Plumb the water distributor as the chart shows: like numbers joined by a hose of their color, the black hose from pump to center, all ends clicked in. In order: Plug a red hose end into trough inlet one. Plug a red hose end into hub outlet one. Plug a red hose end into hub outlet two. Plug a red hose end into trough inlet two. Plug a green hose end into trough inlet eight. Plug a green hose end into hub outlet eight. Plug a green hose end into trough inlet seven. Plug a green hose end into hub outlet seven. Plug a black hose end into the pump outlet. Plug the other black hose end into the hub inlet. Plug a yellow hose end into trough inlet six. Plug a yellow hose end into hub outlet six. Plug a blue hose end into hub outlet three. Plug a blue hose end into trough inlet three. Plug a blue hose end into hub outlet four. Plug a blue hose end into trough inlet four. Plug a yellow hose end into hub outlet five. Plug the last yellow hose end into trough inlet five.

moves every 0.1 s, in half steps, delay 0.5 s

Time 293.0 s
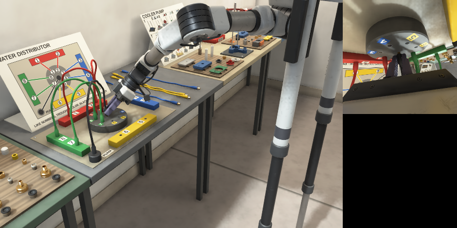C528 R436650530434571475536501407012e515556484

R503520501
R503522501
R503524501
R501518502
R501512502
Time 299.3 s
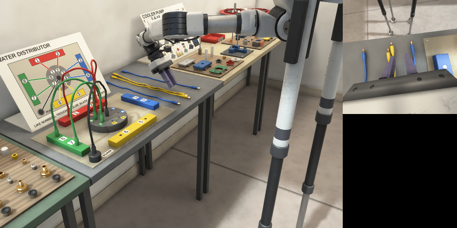C528 R501647587553578466450496413026e503568528

hold
hold
R523512484500498500496
R548524470500494500500
R559530462500494500500
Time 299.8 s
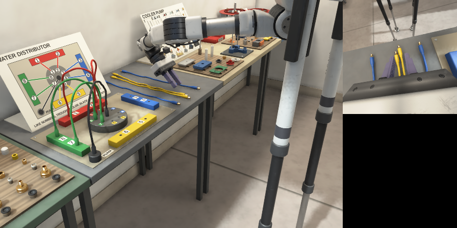C528 R505648591560570462445502416026e503574536

R553530467500494500500e501508453
R535532480e502508471
R513532490e502512492
R499524491502504499500
R493514488500508500500
R489508481500512500500
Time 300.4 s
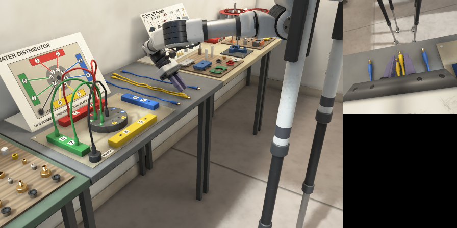C528 R513652586561570464448501415022e503576529

R486504483500514500500
R483500494500510500500
R481500506500506500500
R480500514
R481500515
